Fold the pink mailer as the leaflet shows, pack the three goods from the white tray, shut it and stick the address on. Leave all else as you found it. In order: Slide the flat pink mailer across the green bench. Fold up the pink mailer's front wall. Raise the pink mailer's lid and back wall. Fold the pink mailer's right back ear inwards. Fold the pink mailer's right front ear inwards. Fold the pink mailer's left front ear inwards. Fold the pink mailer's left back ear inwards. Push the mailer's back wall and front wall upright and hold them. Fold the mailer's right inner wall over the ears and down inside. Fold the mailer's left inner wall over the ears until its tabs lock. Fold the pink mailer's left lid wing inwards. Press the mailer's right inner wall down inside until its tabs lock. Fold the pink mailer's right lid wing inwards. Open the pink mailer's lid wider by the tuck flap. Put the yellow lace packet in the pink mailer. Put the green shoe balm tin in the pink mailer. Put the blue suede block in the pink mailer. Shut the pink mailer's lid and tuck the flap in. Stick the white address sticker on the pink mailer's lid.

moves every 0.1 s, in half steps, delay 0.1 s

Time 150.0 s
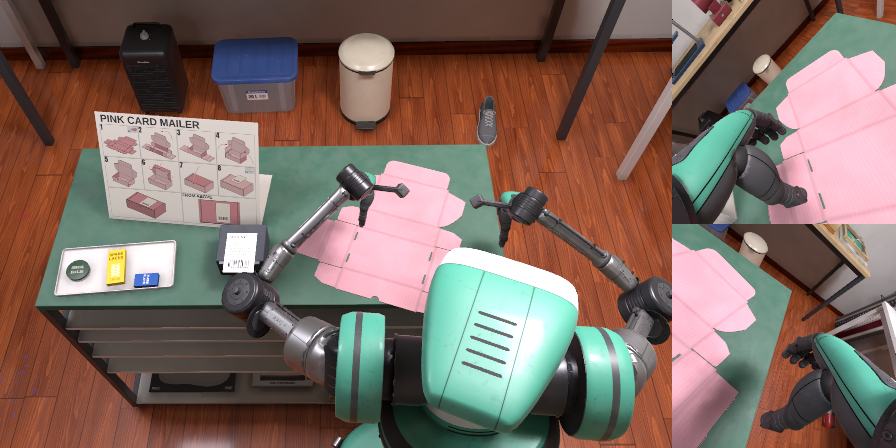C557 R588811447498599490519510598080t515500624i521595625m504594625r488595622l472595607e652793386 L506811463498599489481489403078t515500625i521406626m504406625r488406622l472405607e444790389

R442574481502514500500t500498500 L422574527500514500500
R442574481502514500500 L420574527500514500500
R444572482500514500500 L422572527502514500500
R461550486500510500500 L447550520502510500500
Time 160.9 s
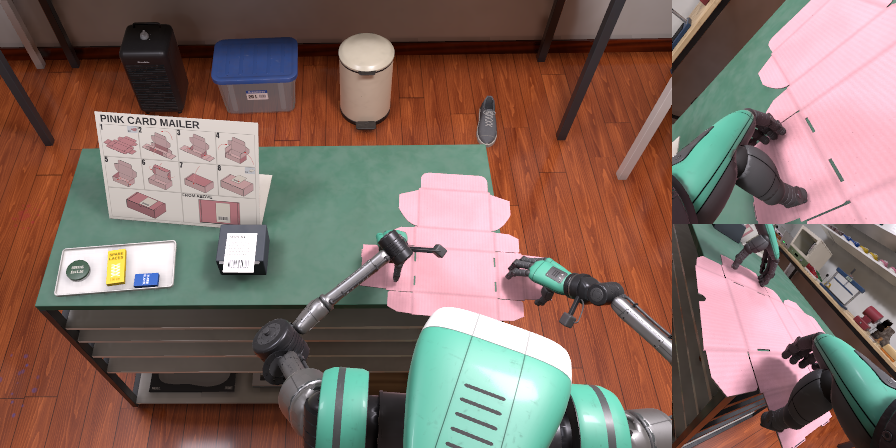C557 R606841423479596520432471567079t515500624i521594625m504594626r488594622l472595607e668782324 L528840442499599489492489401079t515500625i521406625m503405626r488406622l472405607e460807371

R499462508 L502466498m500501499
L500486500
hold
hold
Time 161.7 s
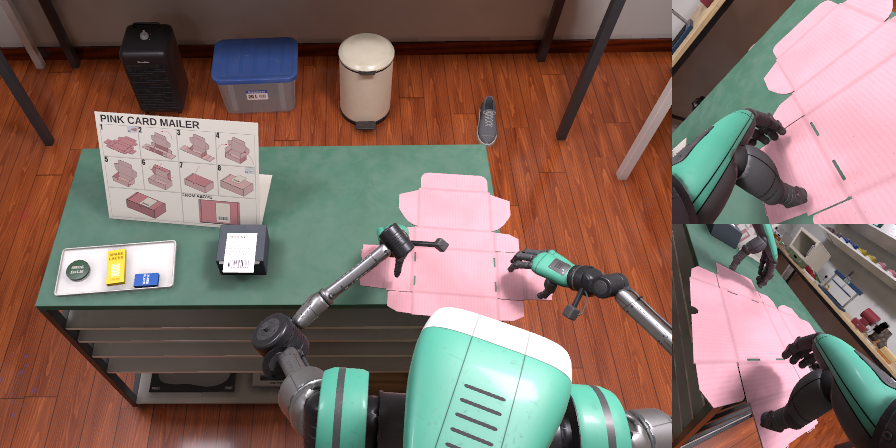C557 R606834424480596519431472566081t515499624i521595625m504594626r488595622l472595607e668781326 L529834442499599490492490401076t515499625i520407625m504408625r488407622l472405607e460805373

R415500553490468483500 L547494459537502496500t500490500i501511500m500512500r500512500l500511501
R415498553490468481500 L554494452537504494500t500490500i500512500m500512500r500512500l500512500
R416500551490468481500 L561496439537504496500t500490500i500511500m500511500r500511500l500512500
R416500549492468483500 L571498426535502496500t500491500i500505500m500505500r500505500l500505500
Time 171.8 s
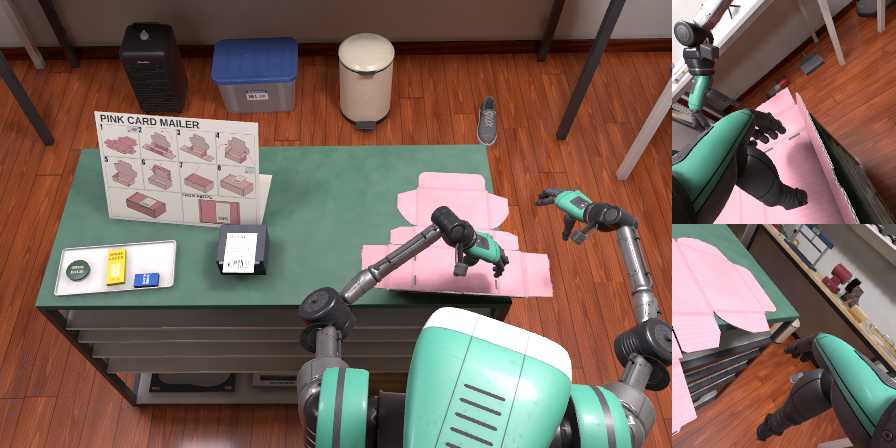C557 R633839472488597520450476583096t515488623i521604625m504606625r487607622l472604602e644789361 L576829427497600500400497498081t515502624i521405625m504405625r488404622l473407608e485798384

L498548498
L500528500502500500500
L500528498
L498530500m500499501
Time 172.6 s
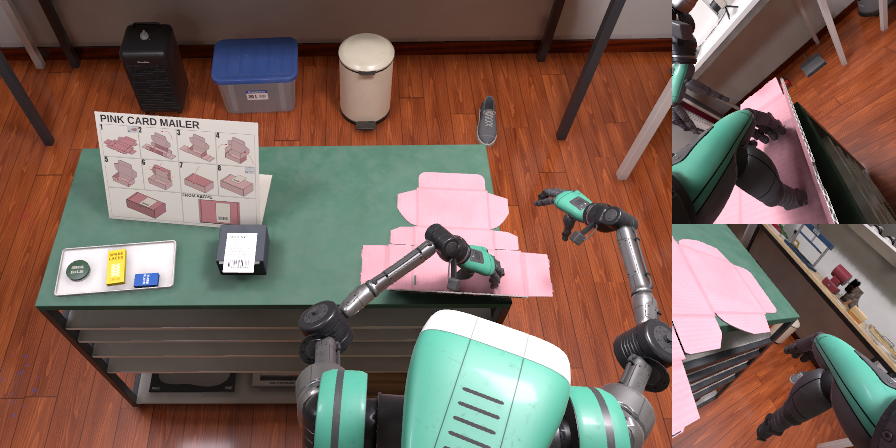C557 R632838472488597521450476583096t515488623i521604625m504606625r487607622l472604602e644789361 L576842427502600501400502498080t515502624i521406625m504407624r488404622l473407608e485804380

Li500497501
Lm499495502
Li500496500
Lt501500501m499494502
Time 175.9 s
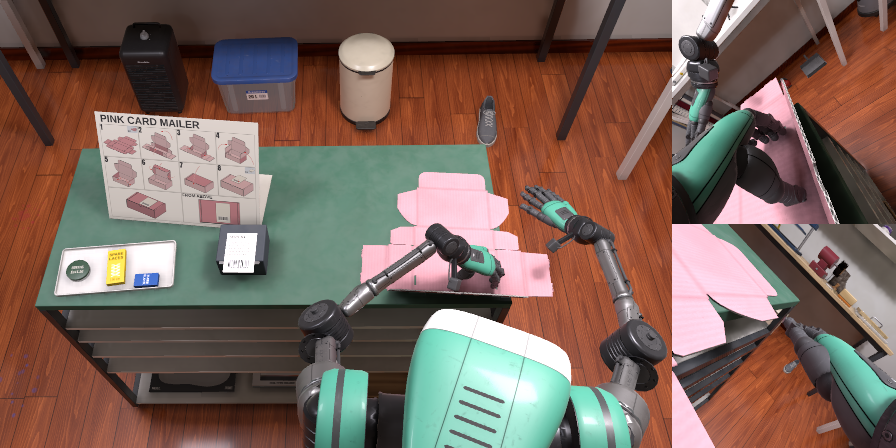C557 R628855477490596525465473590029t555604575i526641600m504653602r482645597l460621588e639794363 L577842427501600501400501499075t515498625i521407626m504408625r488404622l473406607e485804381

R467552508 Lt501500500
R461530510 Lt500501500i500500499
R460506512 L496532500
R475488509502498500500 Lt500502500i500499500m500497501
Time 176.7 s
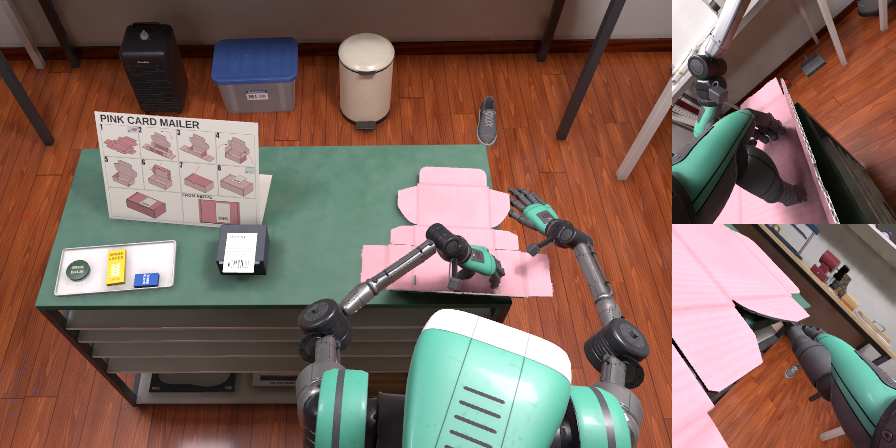C557 R618858479489595528464470588029t557603575i526641600m504653602r483645597l460622587e632798365 L577842427501600501400501498076t515499625i521407625m504408625r488404622l473406607e485803381

R473482503507484505500t499501500
R469484505507482505500t498501499
R470484503506482505500t500501499l500501499
R470482497504484502500l500501498
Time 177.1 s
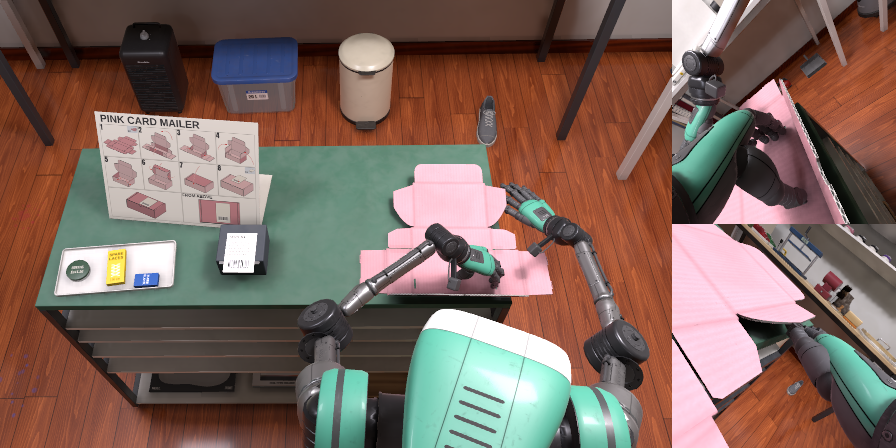C557 R612854480483593532456464582028t553605575i526641600m504653602r483645597l460622587e632798365 L577842427502600501400502499078t515501624i521406625m505408624r488404622l473406607e484803381

R469478492502486500500l500501499
R469478490500486500500t505499499 Lm499496501
R471478491500482500500l500501499
R471480489500478500500l500501499
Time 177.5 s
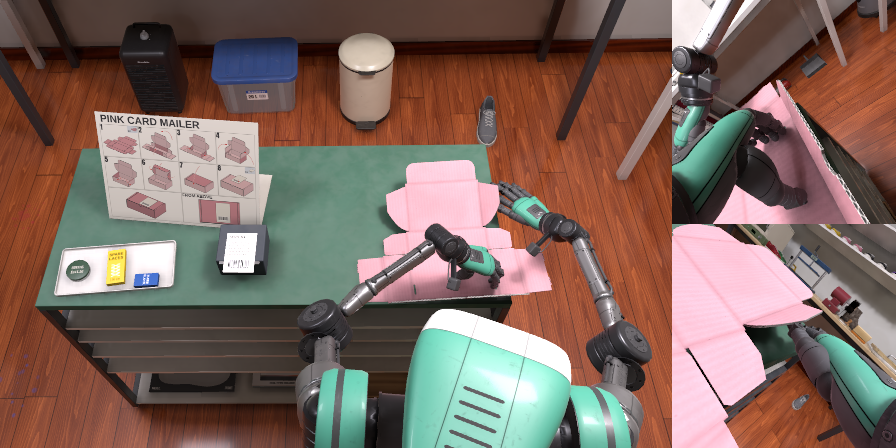C557 R606849478479593531448463577027t551605575i526641600m504653602r483645597l460622586e633798364 L577842427502600501400502499078t515501624i521406625m505409624r488404622l473406607e484803381

R473482487500476500500l500501499 Li500499500
R476482485500474500500
R478482477500472502500t506498499
R484480460500466502500t507498498l500500499e517492494
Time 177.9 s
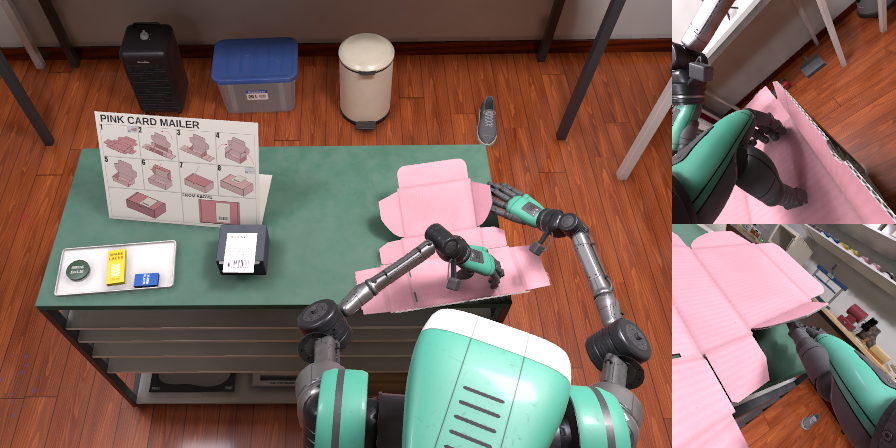C557 R600845474475593527436463567027t550606575i526641600m504653602r483645597l460623585e633797365 L577842427502600501400502499078t515501624i522406625m505409624r488404622l473406607e484803381

R491484453500464500500t509497498e523492491
R497492459500468500500
R495502469500474500500t510497499l500500499
R495504473500476500500t504499500i502503497l500500499
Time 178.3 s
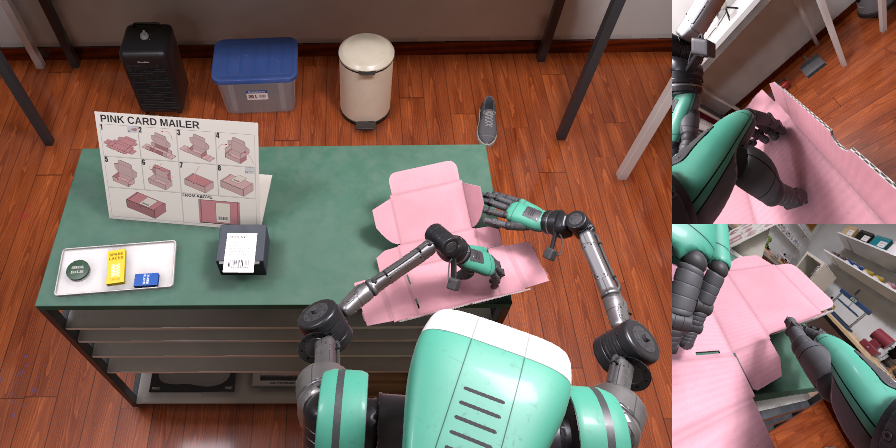C557 R598842466469593521423463552028t556604573i523640601m504653602r483645597l461621588e636796364 L577842427502600501400502499079t515501624i522406625m505408624r488404622l473406607e484803381

R493510471500476500500t499501501i504503496l500500499
R494516467500474500500t497501501l500500499
R496526467500476502500i505503496l499503496
R495536473500482500500i506503496
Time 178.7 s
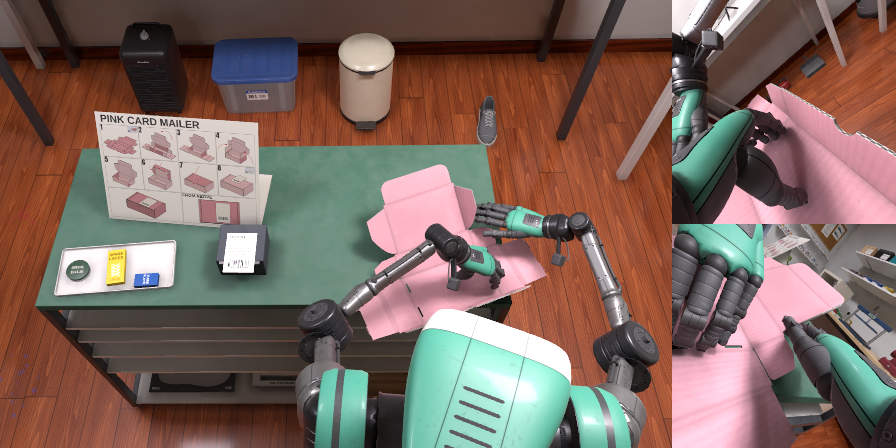C557 R596843459466593516416463539029t557604574i522642599m504653602r483645597l461619591e636797363 L577842427502600501400502499079t515501624i522406625m505407624r488404622l473406607e484803381

R496540479500486500500i506503495
R496536479500488500500i503501499
R496530481504488498500i500500501
R497524488513486495500i499499502m505502498
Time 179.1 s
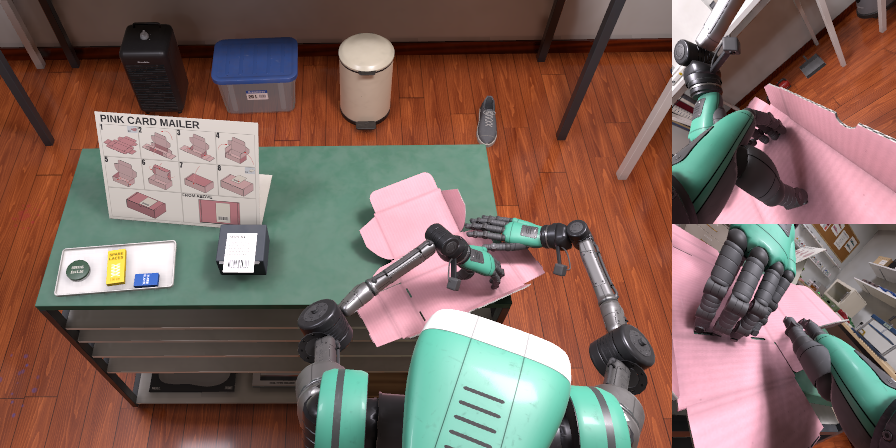C557 R595850454465593513413462531030t556604574i528645595m503653603r483645597l461620589e635799363 L577842427501600501400501499080t515501624i522405625m505406625r488404622l473406607e484803381

R504510502m501501499
R506490517496506502500
R509478531487522505500
R513478544492534503500
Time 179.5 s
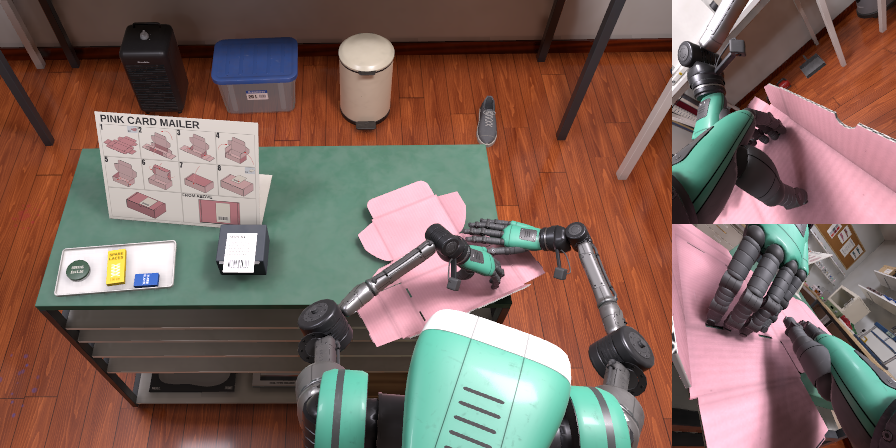C557 R595850454465593515412462529030t556604574i527644597m505654601r483645597l461620589e635800362 L577842427501600501400501499080t515501624i522405625m505406625r488404622l473406607e484803381

R514490550496538502500
R514504556500540500500
R510514551500532500500
R507512531500518500500
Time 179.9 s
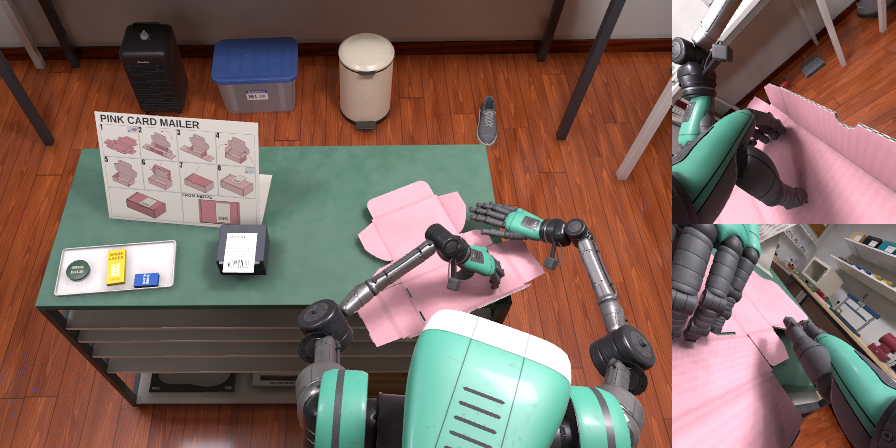C557 R598848464469593521423463552030t556604574i527644597m505654601r483645597l461620589e635799363 L577842427501600501400501499080t515501624i522405625m505406625r488404622l473406607e484803381

hold
hold
hold
hold
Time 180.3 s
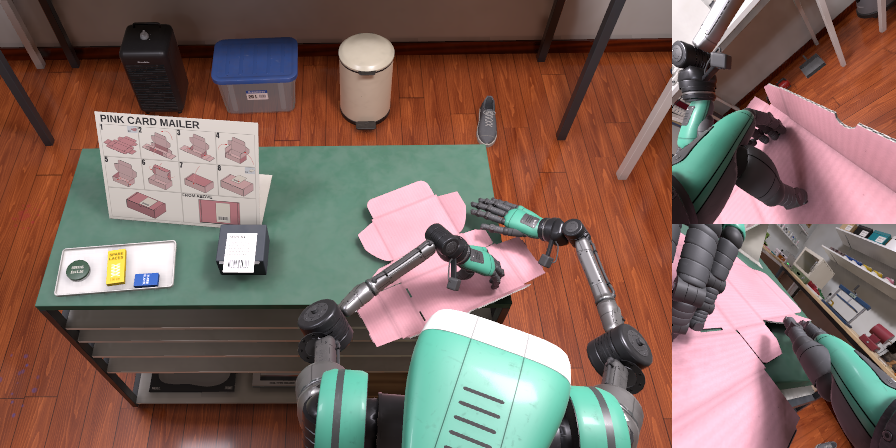C557 R598849466470593522425463555030t556604574i527644597m505654601r483645597l461620589e634799363 L577842427501600501400501499080t515501624i522405625m505406625r488404622l473406607e484803381

hold
hold
R500506502
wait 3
R545508511500514500500e515494494 L496512502t500501500l500498499
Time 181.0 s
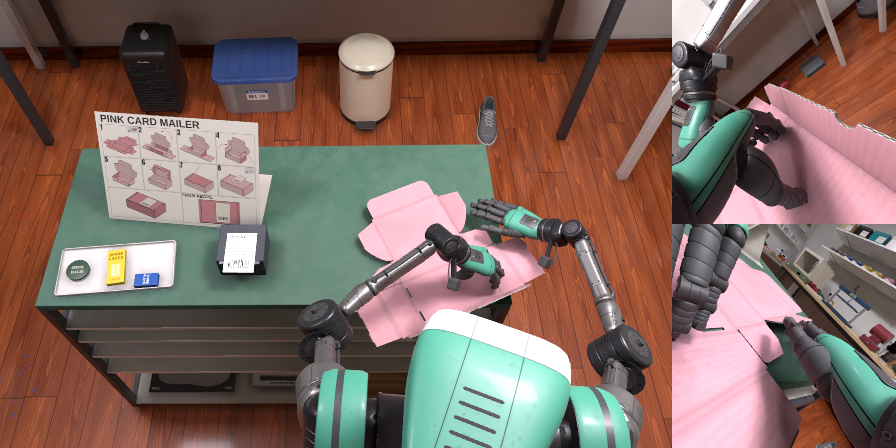C557 R598849466470593522425463555030t556604574i527644597m505654601r483645597l461620589e634800363 L577842427501600501400501499080t515501624i522405625m505406625r488404622l473406607e484803381

R587512518500526500500e526492487 L491494505t500502500i499498500m499497500r500499500l500497499
R613504511500528500500 L466486516t500503500i499498500m500496500r500497500l500496498
R609488498500522500500 L437484527499500506500t500503500l499496498
R606472488500518500500 L420488529m500498500
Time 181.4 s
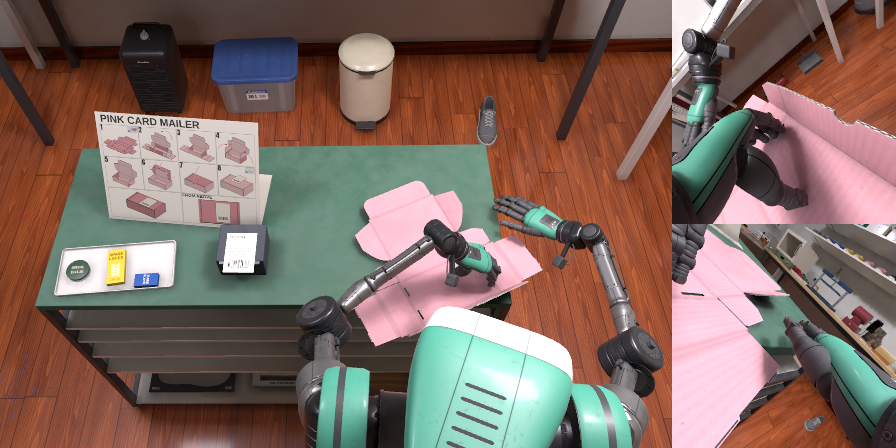C557 R615850468474593527435462566030t556604574i527644597m505654601r483645597l461620589e638799361 L572841429497600500400497499086t515503624i521403625m504402625r487402622l473403606e483802381

R599462483500514500500 L427494526
R585444479500502500500 L450504516
R565430479500490500500 L473512509
R536446486 L488518503500502502500
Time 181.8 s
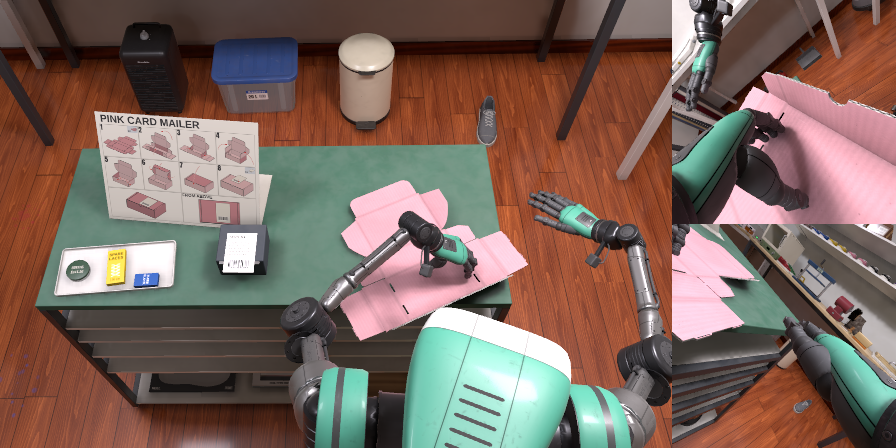C557 R634841465475593528439462569030t556604574i527644597m505654601r483645597l461620589e646796356 L559840433497600500400497499088t515505624i521402625m504401625r487401622l472401605e475801381

L490520501
L490522501
L490528501m500501501
L492528501m500503501
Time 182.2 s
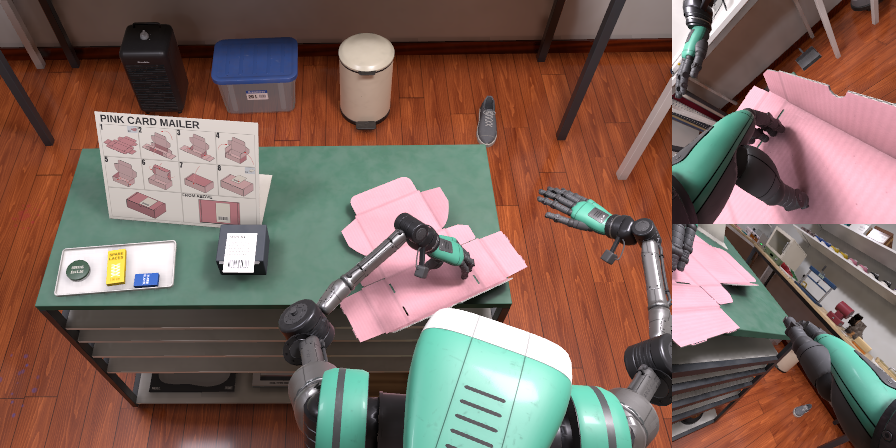C557 R636836463474593528437462567030t556604574i527644597m505654601r483645597l461620589e648793355 L558842434499600501400499500089t515505624i521402625m504399624r487401622l472401605e474802380

Lm499504502
hold
Li500500501m499505503
L494524499m499506503
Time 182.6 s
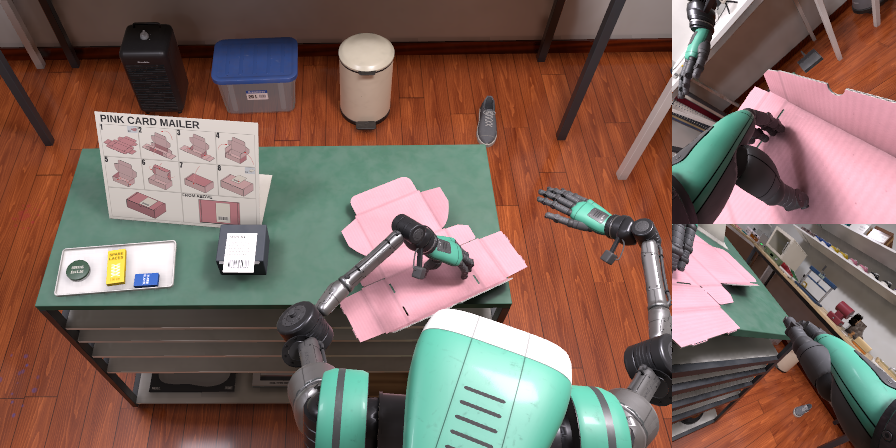C557 R636836463474593528437462567030t556604574i527644597m505654601r483645597l461620589e648793355 L558842434501600501400501500090t515505624i521401625m504398624r487401622l472401605e473803379

hold
Lm499507503
Lm499508503
Lm499508503
R500500502 Lm499509503
hold
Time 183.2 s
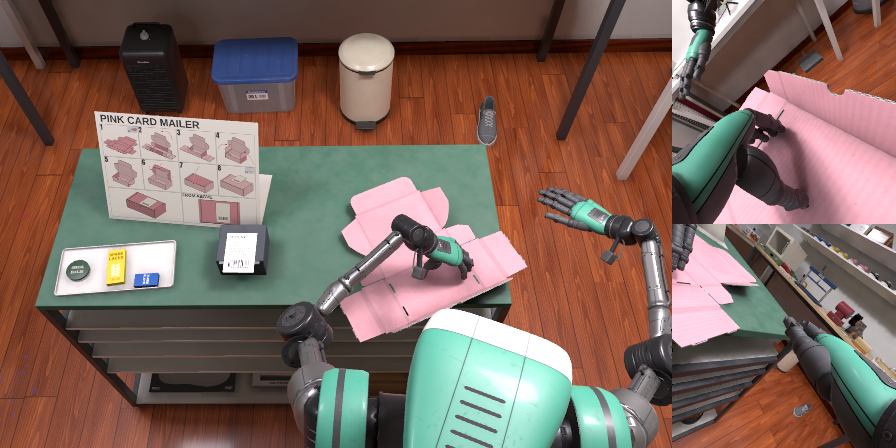C557 R636836463474593528437462567030t556604574i527644597m505654601r483645597l461620589e648793355 L558842434501600501400501500089t515505624i521402626m504399625r487401622l472401605e473803379

hold
Lm499509503
Lm500510503
hold
Rt500499501i500498502m500498502
Rt500495507i501493508m500479516r500491509l500500499
Rt496488514i502480517m500422522r503451524l502479513 Lm499510502
Rt488482517i502475519m501392485r506405504l511436510 Lm499511502
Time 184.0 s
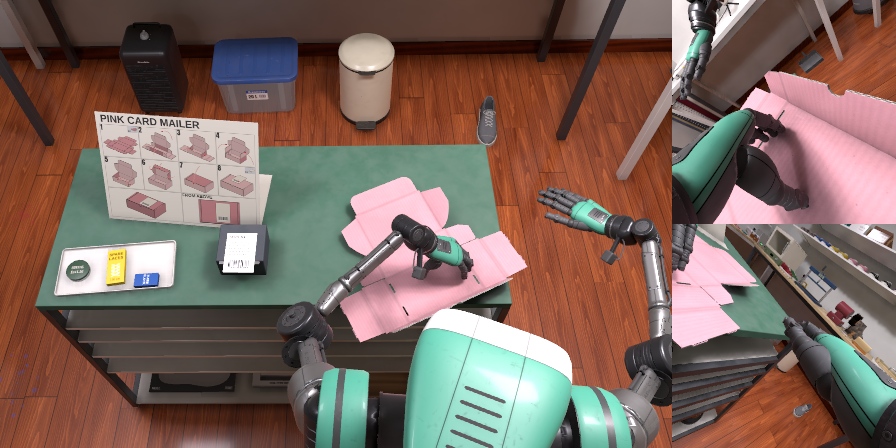C557 R636836463474593528437462567028t555603576i527641599m505649606r483643599l461620589e648793355 L558842434501600502400501500089t515505624i521401626m504400626r487401622l472401605e473803379

Rt478480513i501475516m501413449r507405456l516419477
Rt483487507i500484509m501461445r505444439l512442452
Rt490492503i500492504r502486456l508480456
hold
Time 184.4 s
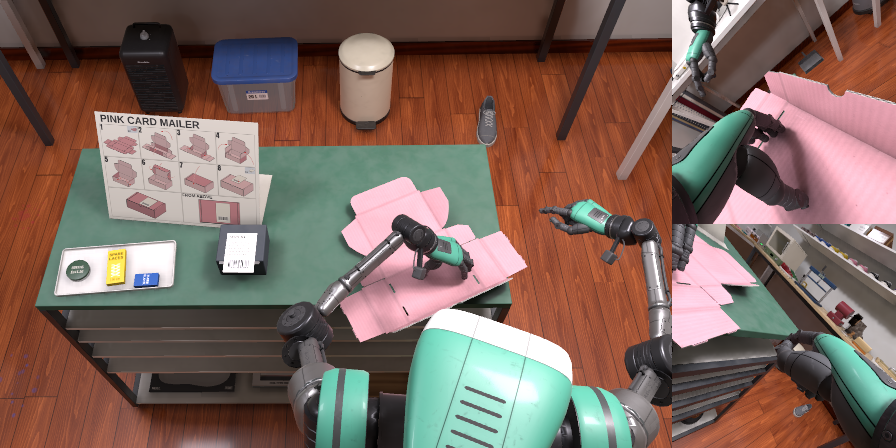C557 R636836463474593528437462567000t536582594i529613620m506540575r490537574l475537575e648793355 L558842434501600502400501500089t515505624i521401626m504400625r487401622l472401605e473803379

Rt499498501m500501494r500500496l501501495 Lm500511501
Rt500498501 L492516501t500503501i500498500m500509502r500497500l500498499
Rt500499500 L492498501m500508502
L494466497t500504499i500496499m500506502r500495500l500496498
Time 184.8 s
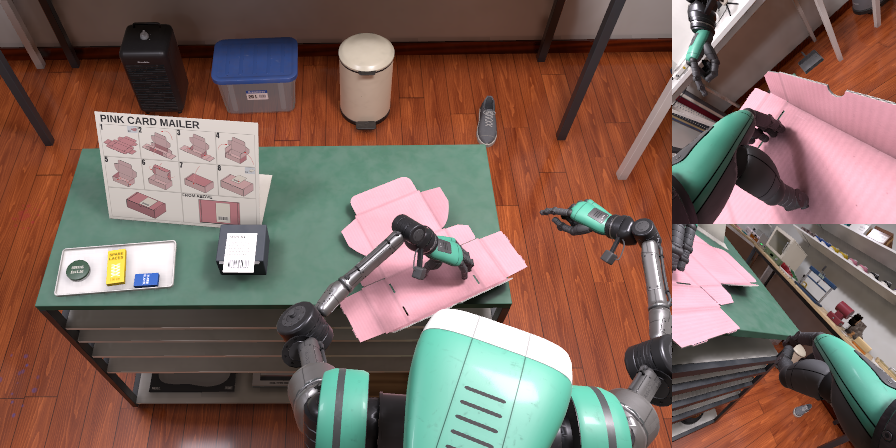C557 R636836463474593528437462567000t533579595i529610621m505540565r490537559l478537555e649793355 L558842434501600501400501500090t515506624i521401626m504400625r487401622l472401605e473803379

L499426488m500504501
L504414478500492500500m500494499l500499499
L499442472503480494500m500491498l500499500
L495476471503472490500t500501500m500492498
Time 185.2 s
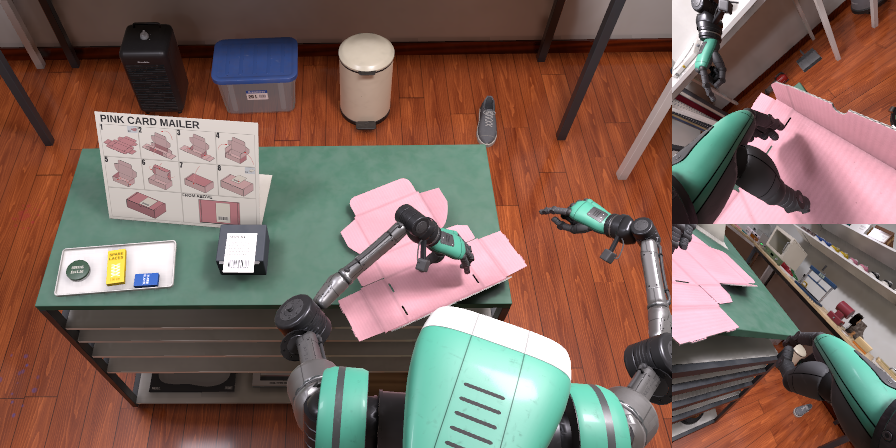C557 R636836464474593527437462568000t533578595i529610621m505541564r490537559l478537555e649793355 L557830432498600501400498498093t515509623i521397625m504405627r487396622l472398603e472799381

L493488473506466487500e449514472
L493492475506464485500
L491494473506464485500
L491494471506464485500
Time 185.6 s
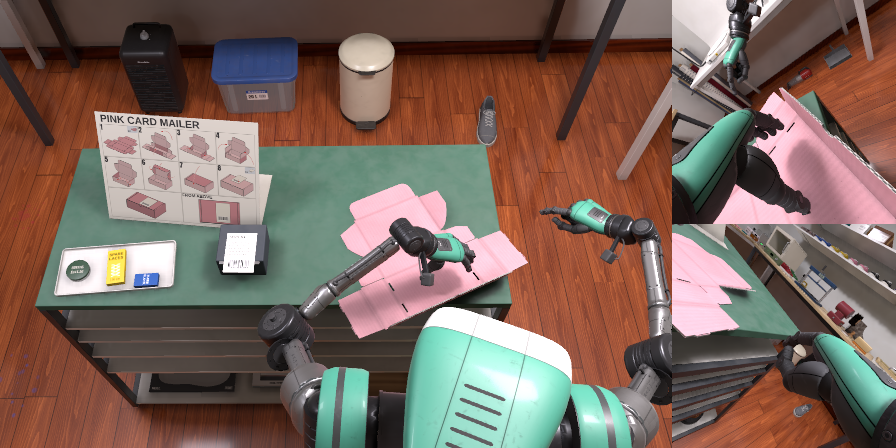C557 R636836463474593527437462568000t533578595i529610621m505541564r490537559l478537555e648792355 L556826427506600505403507475096t515510623i521397625m504397625r487396622l472397603e462801376

L493494471506464487500
L493494471506462487500
L491494471506462485500
L491494471506464485500
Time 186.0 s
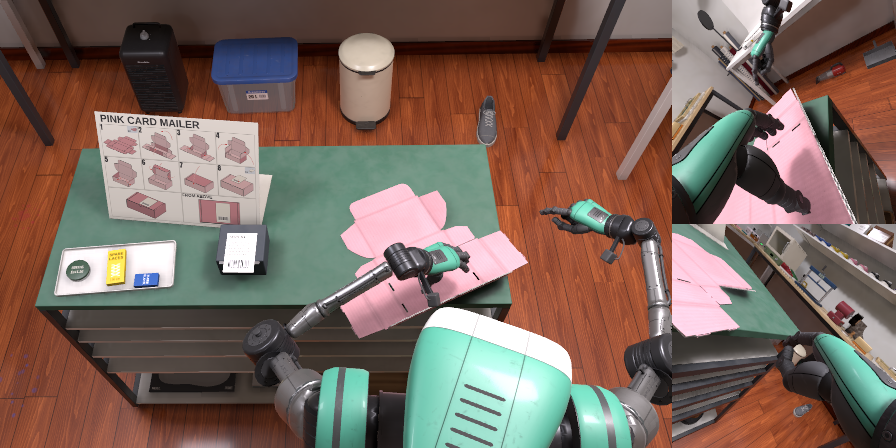C557 R636836463474593527437462568000t533578595i529610621m505541564r490537559l478537555e648792355 L555825421513598511414517452096t515510623i521397625m504397625r487396622l472397603e455806369

L491494471506464487500
L493494471506464487500
L493494471506464485500
L493494471506464487500
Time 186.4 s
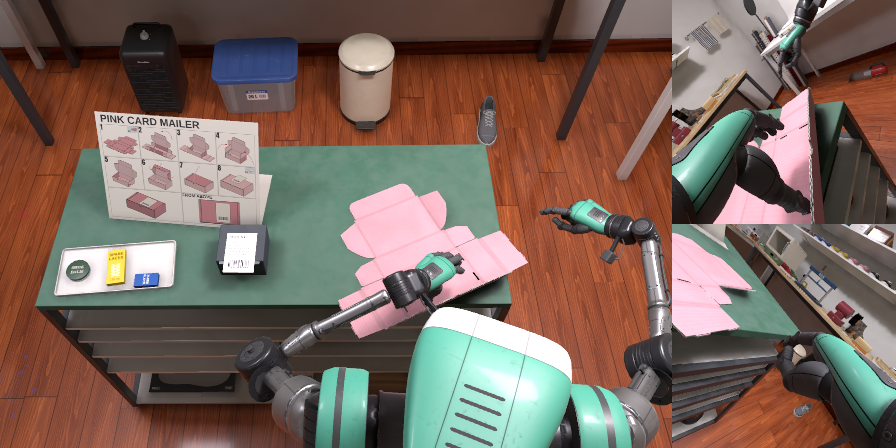C557 R636836463474593527437462568000t533578595i529610621m505541564r490537559l478537555e648792355 L553824416520596520432528433096t515510623i521397625m504397625r487396622l472397603e451811361

L493494471506462487500
L493494471506462487500
L493494469506464485500
L493494471506464487500
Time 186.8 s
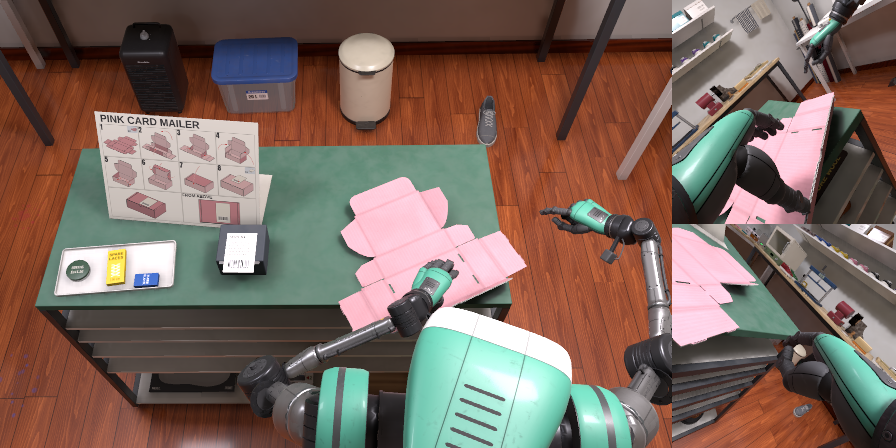C557 R636836463474593527437462568000t533578595i529610621m505541564r490537559l478537555e648792355 L552822411523593529455537419096t515510623i521397625m504397625r487396622l472397603e453818353

L495494471506462487500e527532473
L495492471506462487500e531532475
L495492471508464487500
L493494473508464487500
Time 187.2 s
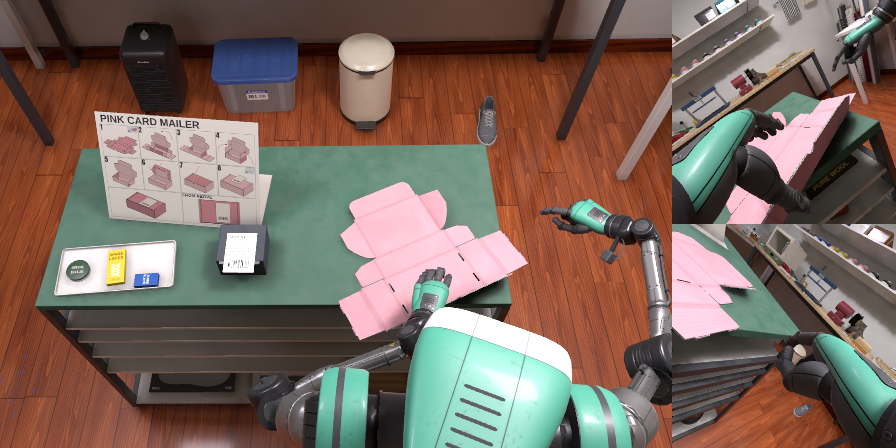C557 R636836463474593527437462568000t533578595i529610621m505541564r490537559l478537555e648793355 L550821405524589538482543412096t515510623i521397625m504397625r487396622l472397603e457824347

L493494471506462487500
L493494471506462487500
L495494471506464487500
L495496473506464487500e544520483
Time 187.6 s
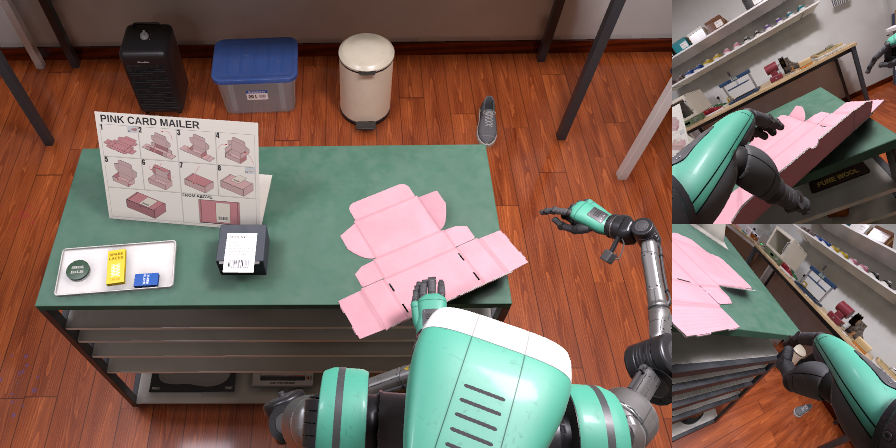C557 R636836463474593527437462568000t533578595i529610621m505541564r490537559l478537555e649793355 L549820400521585548510547412096t515510623i521397625m504397625r487396622l472397603e466831340

L495494473506462487500e549520479
L496494479505470491500e543516473
L499496488e525510479
L498500496500496498500
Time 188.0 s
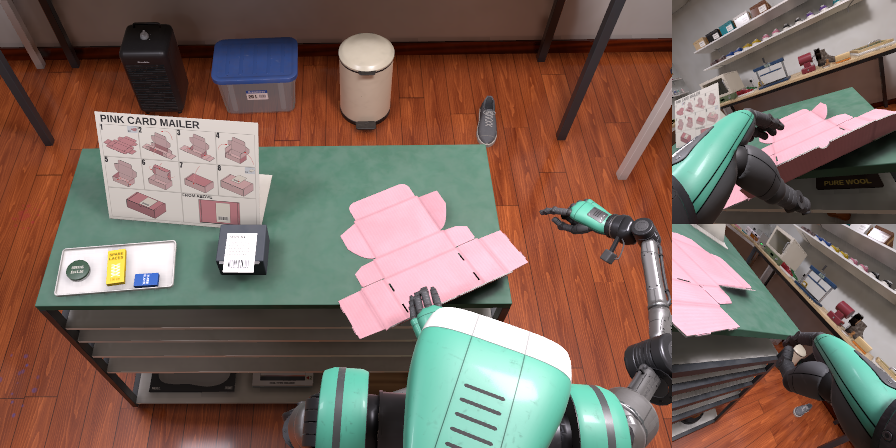C557 R636836463474593527437462568000t533578595i529610621m505541564r490537559l478537555e649793355 L547819395516581556535548420096t515510623i521397625m504397625r487396622l472397603e475835335

hold
L500500502500500500500
hold
Lm500499500r500501500
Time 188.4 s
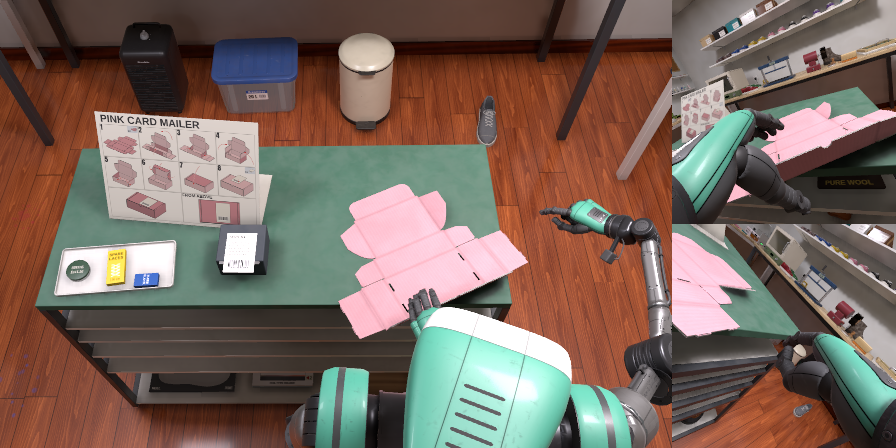C557 R636836463474593527437462568000t533578595i529610621m505541564r490537559l478537555e649793355 L547819394516581556537548421096t515510623i521397625m504397625r487396622l472397603e475835334

Lt500501500i501499500m501499500r500520500l501508504
Lt500502500i502498500m502498501r501551485l503534505
Li503498499m502498500r502559460l507560486
Lm502498500r502541446l507555458
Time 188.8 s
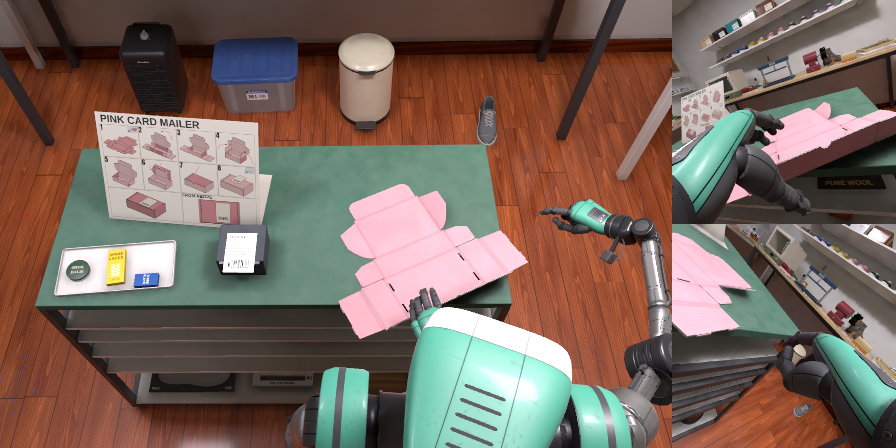C557 R636836463474593527437462568000t533578595i529610621m505541564r490537559l478537555e649793355 L547819394516581557537548421096t515511623i522395625m505396625r488419621l473408608e475835334

Lr501515463l503530455
Ll501505472
Lr501500498l500498489
Lr501500498l500499496
